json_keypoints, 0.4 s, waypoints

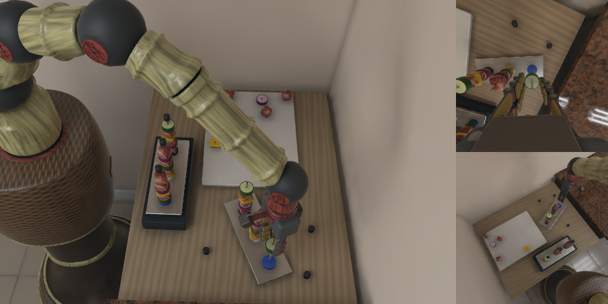R 621 -345 146, 0 0 -100, 23 -97 0, 34. Base. Camera 439 -770 1138, 9 58 -81, 99 -13 1
{"arm": {"points": [620.3, -345.5, 266.2, 614.5, -319.0, 146.3, 626.9, -371.2, 146.2]}, "base": [0.0, 0.0, 0.000]}

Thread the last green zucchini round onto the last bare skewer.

{"arm": {"points": [619.9, -345.3, 192.1, 614.5, -320.4, 72.0, 626.5, -370.8, 72.2]}, "base": [0.5, 0.1, 0.000]}
